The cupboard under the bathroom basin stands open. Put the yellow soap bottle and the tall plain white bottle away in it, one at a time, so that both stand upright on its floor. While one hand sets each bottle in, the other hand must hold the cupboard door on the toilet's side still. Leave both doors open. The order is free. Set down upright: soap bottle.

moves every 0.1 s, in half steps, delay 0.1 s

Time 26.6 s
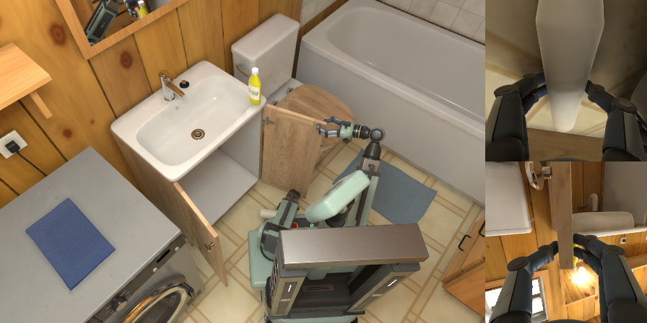C556 R581805504411521540459500409014t500485644i512516646m488516646e631810462 L545994482473596495485491402049t500533645i512468646m488467647e555921465

Rt500516493i500487495m500487495
Rt500514494i500488496m500488496
Rt500513494m500489496
Rt500512495i500489496
Rm500490496
Rt500511496i500490497m500490497
hold
Rt500513494i500489496m500489496 L500496500
Rt500518491i500485494m500486494 L500486500
Rt500519491m500485494 L499474502
Ri500484494m500484494 L489456507500494500500
L474442515501488498500
L450426528503478497500
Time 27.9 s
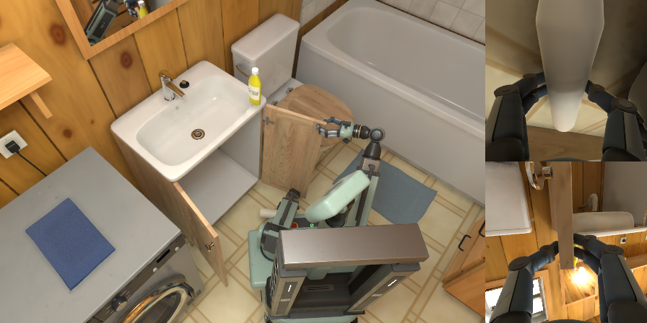C556 R581805504411521540459500409012t500486644i512515646m488515646e631810462 L545992482473596495486491401049t500533645i512468646m488467647e554919465

L428420538504470495500
L414414545502464494500
L407412547504462493500
L403410546504460493500
L401410542507460492500
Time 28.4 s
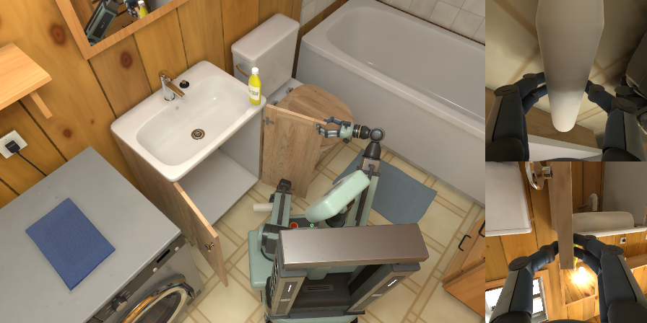C556 R581805504411521540459500409012t500485645i512515646m488515646e631810462 L531975490479597492507493400049t500533645i512468646m488467647e539904473

L399408537508462491500
L399408535509464487500
L399410532513464482500
L399416529517466477500
L403426527521468473500
